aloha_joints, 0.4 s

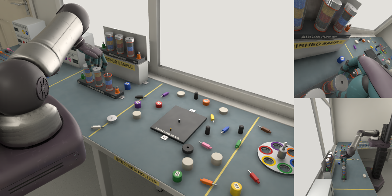R joints -45 84 50 39 94 -90 -57, 485 507 111, 0 0 -100, 75 -66 0, 33, tips 9 21 124, 25 68 125, 6 70 125, -10 43 56, -22 42 51. Torso joints 785. Base. Camera -9 -525 665, 51 67 -55, 78 -62 -4
[-0.789, 1.474, 0.867, 0.674, 1.644, -1.564, -1.003, 0.34, 0.009, 0.021, 0.124, 0.025, 0.068, 0.125, 0.006, 0.070, 0.125, -0.010, 0.043, 0.056, -0.022, 0.042, 0.051, 0.785, 0.000, 0.000, 0.000]

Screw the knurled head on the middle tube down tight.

[-0.834, 1.516, 0.873, 0.545, 1.672, -1.633, -0.977, 0.18, 0.025, 0.054, 0.113, 0.022, 0.053, 0.120, 0.005, 0.054, 0.119, -0.011, 0.043, 0.056, -0.021, 0.041, 0.052, 0.785, 0.000, 0.000, 0.000]
